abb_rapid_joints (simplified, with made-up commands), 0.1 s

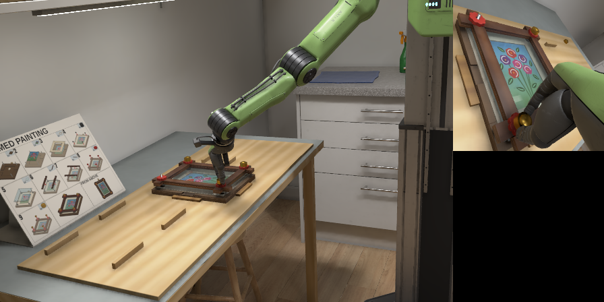R joints 28 36 33 -88 114, 353 -583 82, -6 6 -100, -77 -64 0, 9, tips 14 30 125, 16 62 125, 7 45 63, -10 43 55. Torso joints 887. Base. Camera 1692 152 648, -84 -45 -30, -45 89 -7
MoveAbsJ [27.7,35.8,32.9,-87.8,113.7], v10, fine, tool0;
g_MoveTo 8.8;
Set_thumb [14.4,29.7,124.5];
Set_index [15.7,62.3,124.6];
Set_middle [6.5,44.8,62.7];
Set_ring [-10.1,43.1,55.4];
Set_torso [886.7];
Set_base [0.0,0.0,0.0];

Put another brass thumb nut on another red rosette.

MoveAbsJ [23.2,36.3,40.0,-87.2,105.9], v300, fine, tool0;
g_MoveTo 0.0;
Set_thumb [13.4,29.7,124.5];
Set_index [15.7,62.3,123.6];
Set_middle [6.5,44.9,62.7];
Set_ring [-10.0,42.7,55.6];
